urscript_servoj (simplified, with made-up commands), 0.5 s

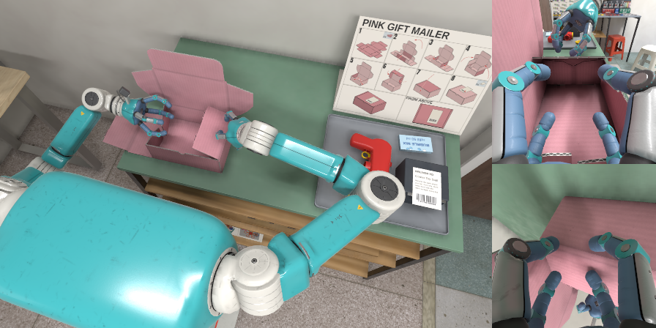R joints 68 57 -63 126 -122 55 139, 451 -80 925, 43 55 -72, -68 72 14, 45, tips 0 -30 123, 30 0 123, 0 28 123, -30 0 123. L joints 23 33 -12 107 -70 67 -104, 424 115 941, 3 -99 -12, -71 -11 70, 70, tips 0 42 123, 42 0 123, 0 -42 123, -42 0 123. Torso joints 382. Base. Camera -16 -289 1723, 42 15 -90, 29 -96 -2
right: servoj([1.1795, 0.9985, -1.1011, 2.2052, -2.1348, 0.9545, 2.4320])
right: rq_move(164)
right: set_thumb([0.000, -0.030, 0.123])
right: set_index([0.030, 0.000, 0.123])
right: set_middle([0.000, 0.028, 0.123])
right: set_ring([-0.030, 0.000, 0.123])
left: servoj([0.3994, 0.5732, -0.2019, 1.8608, -1.2221, 1.1672, -1.8119])
left: rq_move(112)
left: set_thumb([0.000, 0.042, 0.123])
left: set_index([0.042, 0.000, 0.123])
left: set_middle([0.000, -0.042, 0.123])
left: set_ring([-0.042, 0.000, 0.123])
set_torso([0.382])
set_base([0.000, 0.000, 0.0000])

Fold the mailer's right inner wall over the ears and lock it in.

right: servoj([1.3359, 0.8551, -1.2165, 2.1516, -2.1638, 1.2247, 2.4693])
right: rq_move(141)
right: set_thumb([0.000, -0.030, 0.124])
right: set_middle([0.000, 0.040, 0.125])
right: set_ring([-0.030, 0.000, 0.124])
left: servoj([0.3783, 0.5495, -0.2039, 1.8305, -1.2115, 1.1747, -1.8551])
left: rq_move(102)
left: set_thumb([0.000, 0.041, 0.123])
left: set_middle([0.000, -0.047, 0.123])
left: set_ring([-0.051, 0.000, 0.123])
set_base([0.000, 0.000, -0.0004])
